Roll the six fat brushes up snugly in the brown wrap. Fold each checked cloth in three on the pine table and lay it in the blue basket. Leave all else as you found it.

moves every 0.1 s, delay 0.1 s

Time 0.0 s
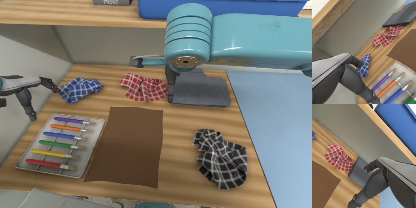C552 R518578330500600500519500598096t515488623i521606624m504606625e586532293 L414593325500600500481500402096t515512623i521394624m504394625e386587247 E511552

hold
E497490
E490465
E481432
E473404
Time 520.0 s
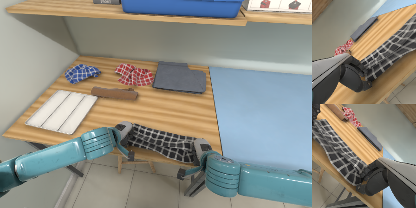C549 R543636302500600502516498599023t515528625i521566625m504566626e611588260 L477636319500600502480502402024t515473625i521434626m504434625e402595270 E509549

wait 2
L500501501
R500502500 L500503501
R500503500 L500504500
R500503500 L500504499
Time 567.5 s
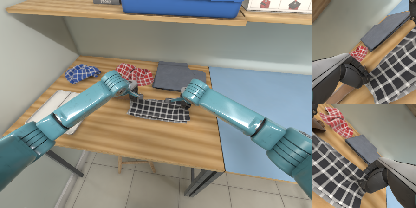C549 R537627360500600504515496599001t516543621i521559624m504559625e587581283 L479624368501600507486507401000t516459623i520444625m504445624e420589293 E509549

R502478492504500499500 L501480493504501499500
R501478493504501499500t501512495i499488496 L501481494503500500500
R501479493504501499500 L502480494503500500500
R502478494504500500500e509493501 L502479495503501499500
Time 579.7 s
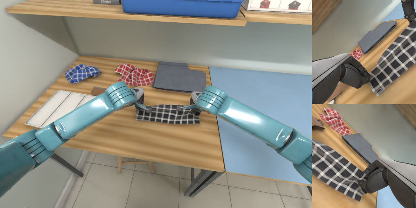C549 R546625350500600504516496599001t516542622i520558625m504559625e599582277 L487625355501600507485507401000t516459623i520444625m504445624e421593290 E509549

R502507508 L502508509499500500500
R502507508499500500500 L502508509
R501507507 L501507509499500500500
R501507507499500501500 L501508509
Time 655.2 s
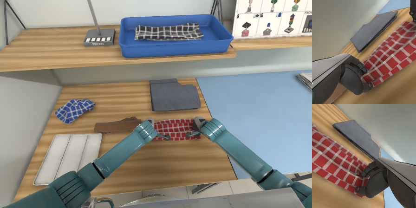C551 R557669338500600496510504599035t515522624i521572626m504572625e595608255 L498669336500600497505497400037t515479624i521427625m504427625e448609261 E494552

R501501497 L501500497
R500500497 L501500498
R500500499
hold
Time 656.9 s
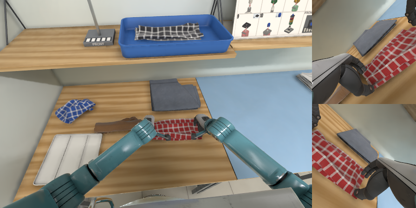C551 R557660336500600500499500600047t515516624i521578626m504578625e601606253 L498660334501600500502500400048t515485624i521422625m504421625e444609260 E494552

hold
hold
hold
R500502500t500499500i500501500m500501500 L499502500501500501500t500501500i500499500m500499500
R501504499501498500500 L499504500502500501500
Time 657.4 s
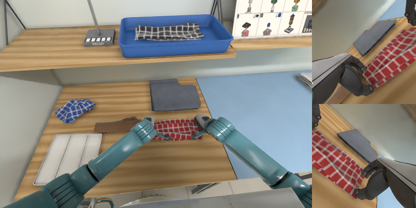C551 R557660336500600500500500600047t515516624i521578626m504578625e601606253 L498660334500600500502500400048t515485624i521422625m504421625e444609260 E494552

R501507497502497500500 L499508499503500500500
R501509496503496500500 L499511499503500500500t500501500
R501512496503496500500 L499513499503500500500
R501514497503496500500 L499514499503500500500
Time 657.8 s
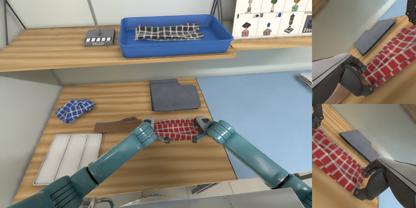C551 R558664335500600504494496600049t515515624i521579626m504579625e603605250 L498664334500600504502504400050t515486624i521421625m504421625e444610258 E494552

R500514498 L500514499
R500513499 L500513500
R500511499 L500509500
R500508500 L500506500
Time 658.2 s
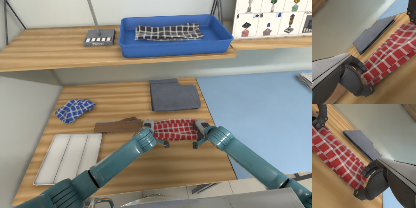C551 R558669335500600506492494600049t515515624i521579626m504579625e601606249 L498669334500600506502506400050t515486624i521421625m504421625e445610257 E494552

hold
hold
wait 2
R500501500 L500501500
R500502500 L500502500
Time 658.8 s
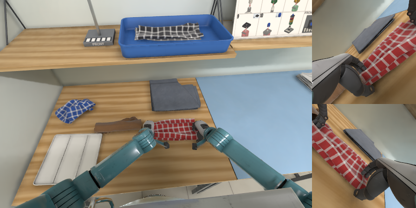C551 R558670334500600506492494600049t515515624i521579626m504579625e601606249 L498670334500600506502506400050t515486624i521421625m504421625e445610257 E494552

R500503500 L500503500
R500504500500499500500 L500504500
R500504500 L500504500
R500504500 L500503501
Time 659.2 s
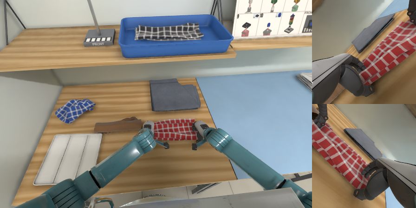C551 R558671335500600506491494599049t515515624i521579626m504579625e601607249 L498671334500600506502506400050t515486624i521421625m504421625e446610257 E494552

L500504501
hold
hold
Rt501501501i500499500
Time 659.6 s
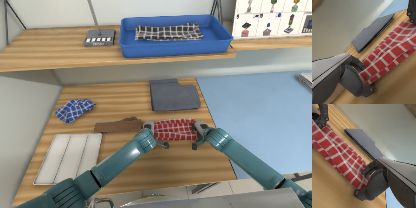C551 R558671335500600505491495599049t514514624i521579626m504579625e601607250 L498672335500600506502506400051t514487624i521421625m504421625e446610258 E494552

Rt501503500i500498500 Lt501497500i500501500m500501500
R501503501t501508500i500495500m500498500 L499503501t501491500i500505500m500503500
Rt501513499i500492499m500496500 Lt501486499i499508499m500504499
R500503502t502519497i499489498m500493499 L499503503t502481498i499511499m500506499
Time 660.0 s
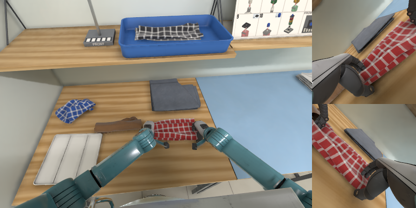C551 R558671335500600505491495599042t515519624i521574625m504577625e601607250 L498672335500600505502505400043t515482624i521425625m504423625e446610258 E494552

R500503502t501515497m500494499 Lt501486498m500506499
R500502502t501513497i500492498m500493499 L500502503t501490498i500506499m500506499
R501502501t500506499i500494499m500494500 L500502502t500493498i500506499m500506499
R501503501t500501500i500497500m500496500 Lt500497500i500503500m500504500
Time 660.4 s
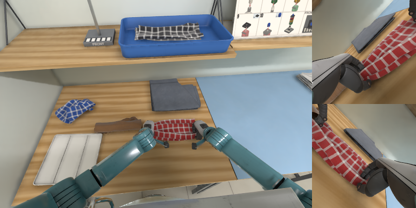C551 R558672336500600506491494599017t516535621i521564623m504569624e600607250 L498672336500600506502506400020t516467622i520434624m504430623e446610258 E494552

R500503502t500500501i500498501m500497501 L499502501m500503501
Rt500498501i500500501m500499501 L499503502t500501501
R500503501m500499501 L500503502t500499500i500502500m500503500
R500504501 L500503502t500500501i500501501m500502501
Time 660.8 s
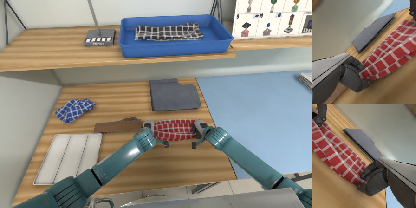C551 R558671337500600506491494599017t516533622i521563624m504566624e600607251 L498672337500600507502507400018t516467622i520437624m504433624e447610259 E494552

R500504502m500499501 L499504502t500495499i500503500m500503500
Rt500499501 L499504502i500503499m500503500
R500504502t500504500i500497500m500499500 L499504502t501490497i500506498m500505499
Rt501511497i500493498m500497499 L499503502t501493498i500504499m500504500
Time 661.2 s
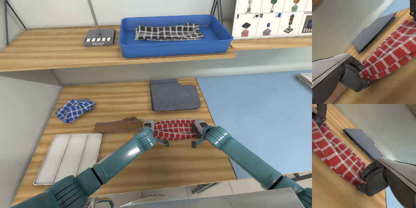C551 R558671337500600506491494599016t516533623i521563624m504564624e600607252 L498672337500600507502507400011t516464622i520440623m504436623e447610260 E494552

R501503501t501513496i500491498m500496499 Lt501492498i500505499m500504500
R500503501t501511497i500492498 L500503501t500493498i500504499m500504500
R500503502m500497500 L500504501t500493498i500505499
Rt501509498i500493498 L499504501t500493498m500503500
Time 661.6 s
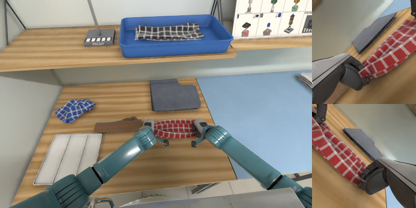C551 R558672338500600506491494599005t516539622i521559624m504560623e600607252 L498672338500600507502507400004t517460621i520443623m504440623e448609260 E494552

R500503502t501510497i500492498m500497500 L499503501i500506499m500503500
L499504501t500492497
R500504502t501511496i499491497m500496499 L499504502t500491497i500507498m500504500
Ri499491497 L499504502
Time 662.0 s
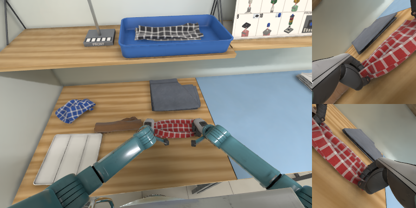C551 R558671339500600506491494599004t516539622i521558624m504558624e599607253 L498672339500600507502507400003t517460622i521444624m504442623e448609261 E494552

R500504502 L499504502t500490497
R500503502t501512496 L499503502t500489497i500507498
R500503502 L499503502m500503499
R500504502i499491497 L499504502t500489496i500508497
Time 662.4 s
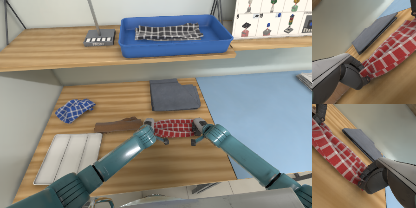C551 R558671340500600506491494599004t516539622i521558624m504558624e599607254 L498672340500600507502507400002t517460622i521443624m504443624e448609261 E494552

Lt500488496i499509497m500504499
Rm500497500 L499503501
R501503500i500490497
Rm501497499
R501504500t501513496m501496499 Lt500487495i500510496m500504499
hold
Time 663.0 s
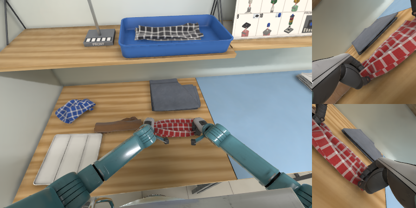C551 R558671340500600506491494599003t516539623i521557625m505557624e599607254 L498672340500600507502507400002t517460623i521444624m504444624e448609261 E494552

Rt501514495i499490496
Ri499489496m500496498
Rt501514495
hold
hold
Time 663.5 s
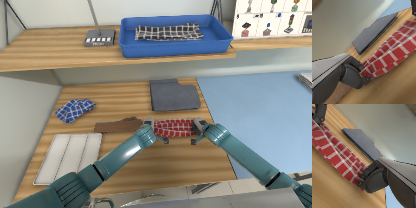C551 R558671340500600506491494599003t516539623i520557625m504557624e599607254 L498672340500600507502507400001t517460623i521444624m504444624e448609261 E494552

hold
R500501500 L499501501
R500498501 L499497501
R500492503500499500500 L499491502
R499485504501499501500 L500485502
R499481505 L500480502501499500500
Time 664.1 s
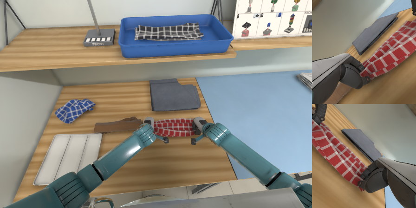C551 R557668340499600506491494599002t516540623i520557625m504557624e600606254 L498668340500600506502506400001t517460623i521444624m504444624e447609261 E494552

R499479506501500500500 L500478503501498500500
R499478508502500500500 L499478503501498501500
R498478508 L500478503502498501500
R499479507502500500500 L500478502502498500500
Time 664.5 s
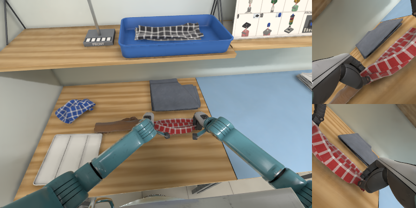C551 R557659344499600508491492599002t516540623i520557625m504557624e602605256 L497659341499600508504508400001t517460623i521444624m504444624e446609261 E494552

R499479506503500500500 L500478502502498500500
R499478505503500500500 L499478501503498500500
R500478505503500500500 L500478501504498500500e497499502
R500478504504500501500 L500478500504498501500e497499503
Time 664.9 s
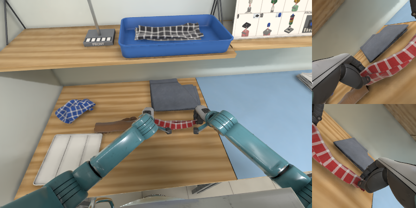C551 R556649346499599512490488599002t516540623i520557625m504557624e603604257 L497649342499599513507513401001t517460623i521444624m504444624e446608262 E494552

R500478504504500501500 L500478500504499501500
R500480503503500500500 L500480499503499500500
R500482503503500500500 L500483499503499500500
R500487502503500500500 L500487500503499500500
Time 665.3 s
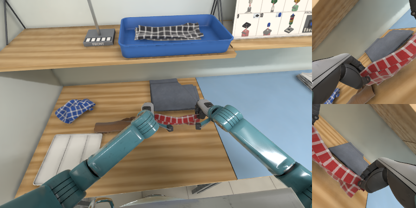C551 R556641348498599517490483598002t516540623i520557625m504557624e605602258 L497641342498599517509517402001t517460623i521444624m504444624e445608262 E494552

R500492501 L501491500
R500497500501500500500
L500499500
R500500500
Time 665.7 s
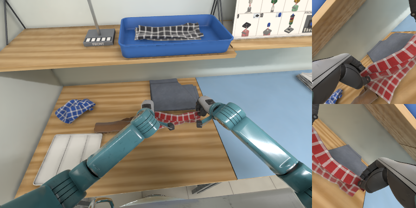C551 R556638348498598520491480598002t516540623i520557625m504557624e605602258 L498638342498598519509519402001t517460623i521444624m504444624e445608262 E494552

hold
hold
hold
hold
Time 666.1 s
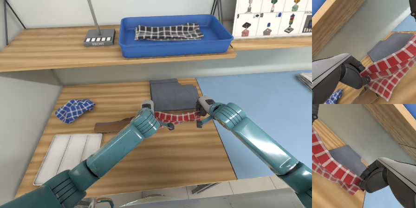C551 R556638348498598520490480598002t516540623i520557625m504557624e605602258 L497638342498598519509519402001t517460623i521444624m504444624e445608262 E494552

hold
hold
hold
hold
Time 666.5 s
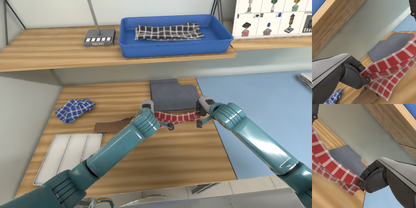C551 R556638348498598520490480598002t516540623i520557625m504557624e605602258 L497638342498598519509519402001t517460623i521444624m504444624e445608262 E494552

hold
hold
R499495500501500500500 L500495500501500500500
R498489500502500501500 L499489500502500500500
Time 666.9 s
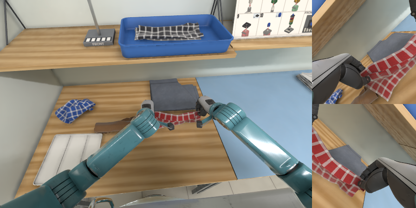C551 R556638348498598520490480598002t516540623i520557625m504557624e605602258 L497638342498598519509519402001t517460623i521444624m504444624e445608262 E494552

R498481500503500501500 L497481500504500501500
R497474500505500500500e505496503 L496474500505500501500
R496468500506500500500 L495468500506500501500
R495465500506500501500 L495464501507499500500
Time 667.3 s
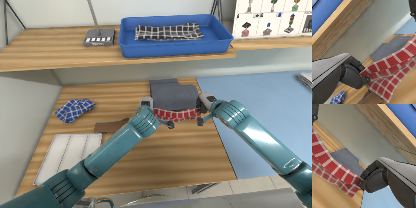C551 R555627348497596527491473596002t516540623i520557625m504557624e607601259 L496627342497596526509527404001t517460623i521444624m504444624e444608263 E494552

R495463501507500501500 L495463500507499500500e496496508
R495462501507499501500 L495464500507500501500
R496463501506499500500 L496464501506500501500
R497463501506500500500 L497463502506500501500
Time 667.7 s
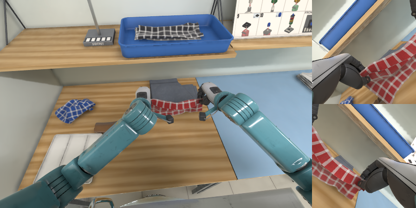C551 R553611349496593536490464593002t516540623i520557625m504557624e607599262 L494611343496593536510536407001t517460623i521444624m504444624e442606266 E494552

R499463502505500501500 L499462502505500501500
R499463503505500501500 L499463503505500501500
R499463503505500500500 L500463503505500500500e504489516
R499463503505500500500 L500463503505500500500e504488517
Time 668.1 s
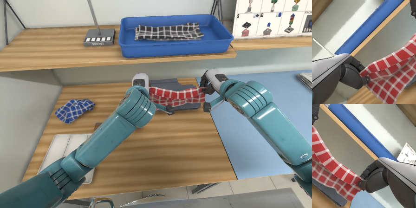C551 R552597350495591542491458590002t516540623i520557625m504557624e607597268 L493597344495590542509543410001t517460623i521444624m504444624e444602272 E494552

R500463504505500501500 L500463503505500501500e506487517
R500463503505500501500 L500464503505500501500e507487516
R500466503504500500500 L500466503504500500500e507487514
R500471502504500500500 L500471502504500500500e506488513
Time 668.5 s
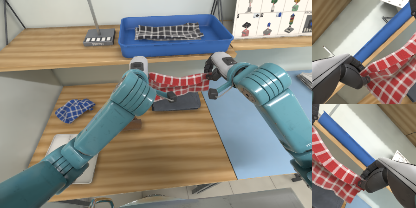C551 R552579352495587549491451587002t516540623i520557625m504557624e606594276 L493579346495587549509549414001t517460623i521444624m504444624e447597279 E494552

R500478502503500501500 L499479502e501489512
R500486501502500501500 L499486501502500501500e498491510
R500493501 L500492501e498494506
Le499498502
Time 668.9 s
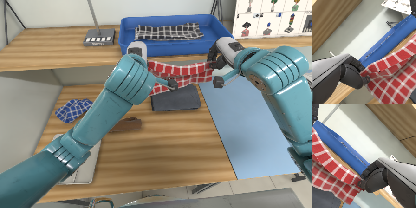C551 R552572352494585552491448585002t516540623i520557625m504557624e605591279 L493572347494585552508552415001t517460623i521444624m504444624e447593283 E494552

hold
hold
hold
R500497500 L500498500
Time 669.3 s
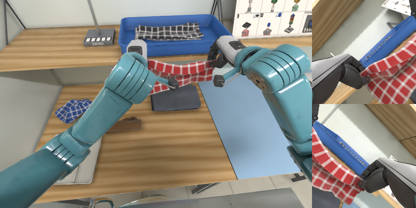C551 R552572352494585552491448585002t516540623i520557625m504557624e605591279 L493572347494585552508552415001t517460623i521444624m504444624e447593283 E494552

R500491500e495495499 L500491499e500491499
R500482499e490490497 L500482499e500481498
R500475499e489485498 L500475499e500475498
R500473499e489483501 L500473499e501475500
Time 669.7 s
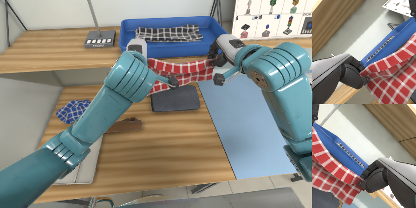C551 R552571353494585552491448585002t516540623i520557625m504557624e602592280 L493571347494585552508552415001t517460623i521444624m504444624e447591284 E494552

R500477501e491483500 L500476501e500477499
R500480501e492484497 L500480501e499479498
R500483500e492486495 L500483500e498480496
R500488500e492489492 L500488500e497484495
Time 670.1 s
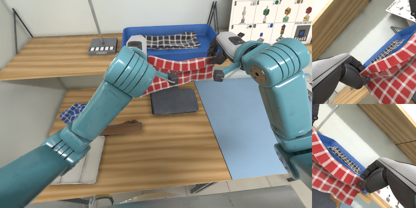C551 R552571355494585552491448585002t516540623i520557625m504557624e598595281 L493571349494585552508552415001t517460623i521444624m504444624e447592285 E494552

Re494497494
hold
hold
hold
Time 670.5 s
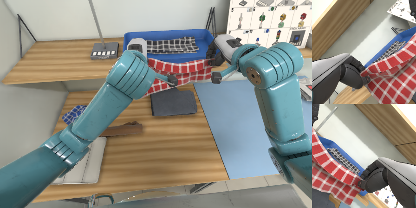C551 R552572356494585552491448585002t516540623i520557625m504557624e596597280 L493573350494585552508552415001t517460623i521444624m504444624e446592284 E494552

hold
hold
L500500500 E498495
E490476
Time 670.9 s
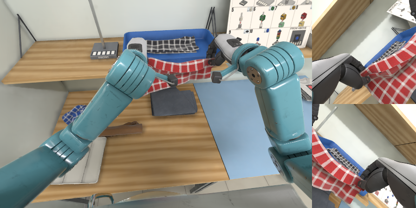C551 R552572356494585552491448585002t516540623i520557625m504557624e596597280 L493572350494585552508552415001t517460623i521444624m504444624e446592284 E494551

E480451
E474435
E476440
hold
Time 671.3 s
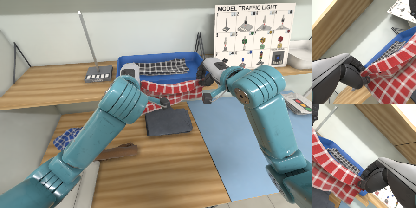C540 R541576357490585551484448584002t516540623i520557625m504557624e592601286 L483576346490585551515552416001t517460623i521444624m504444624e442596277 E490540

hold
hold
hold
hold
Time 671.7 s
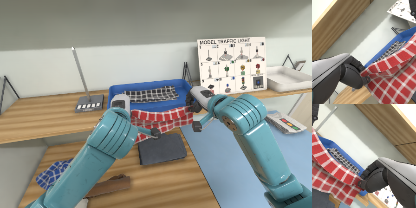C534 R537577358488585551481448583002t516540623i520557625m504557624e590603288 L479578345488585551519552417001t517460623i521444624m504444624e441598274 E487534

hold
hold
hold
hold
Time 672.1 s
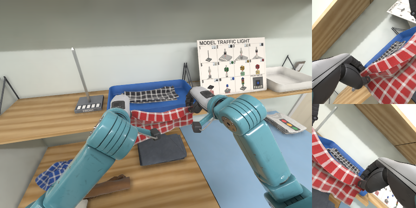C534 R537578358488585551481448583002t516540623i520557625m504557624e590603288 L479578345488585551519552417001t517460623i521444624m504444624e441598274 E487534

R500496501501500500500 L500496501
R499491501 L499491501501500500500
R499484502502500500500 L499484502502500500500
R499479503503500500500 L499479503503500500500e496485512
R499474504503500501500 L500474504504500500500e492479517
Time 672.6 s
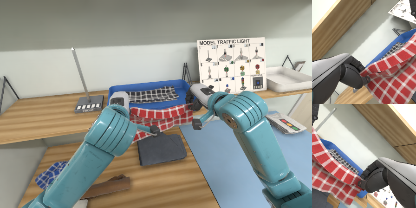C534 R536571359488584553481445582002t516540623i520557625m504557624e589600292 L478571346488584553519555418001t517460623i521444624m504444624e440594277 E487534

R499471505503500501500 L499472504504500501500e496479516
R499470505504500501500 L499470505503500501500e498479515
R499470505504501501500 L499470505503500501500e494474515
R499472506504501501500 L499472506503500500500e494476513
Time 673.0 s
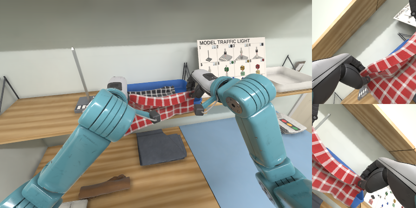C534 R536560361487581557482442579002t516540623i520557625m504557624e586594300 L478560348487581557518558421001t517460623i521444624m504444624e438584284 E487534

R498475509503500500500 L497475509503500500500
R497480513503500500500 L496479513503500500500
R496485517 L496484517
R495490521 L495490521
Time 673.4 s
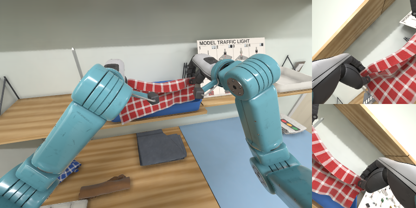C534 R535550366487579560483438577002t516540623i520557625m504557624e582588306 L477550352487579560518562423001t517460623i521444624m504444624e438578288 E487534

R494494525 L495494525
R493497528499500500500 L494498528500500500500
R493499530 L494499530499500500500e494486505
R494500530499500500500 L493499530e490481506
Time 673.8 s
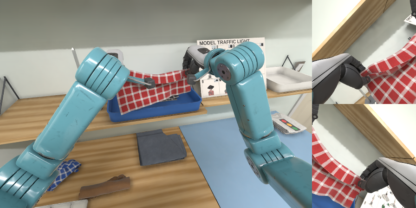C534 R532548377487579559483439577002t516540623i520557625m504557624e579584310 L475548363487579560518561423001t517460623i521444624m504444624e437573289 E487534

R494500530 L493500530499500500500e494484505
R493500530499500500500 L493500530
R493500530 L493500530499501499500
R494501529499500500500 L493501529e498482505
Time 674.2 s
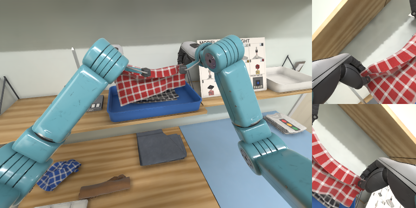C534 R529548391487581558482441579002t516540623i520557625m504557624e574579313 L471548378487581558518559422001t517460623i521444624m504444624e437567292 E487534

R493503529 L494503529499500500500e498480505
R493505528499500500500 L493506528498500500500e501482504
R494509527498500499500 L494509527498500499500e501482504
R495512526498500499500 L495512526498500499500e500480503
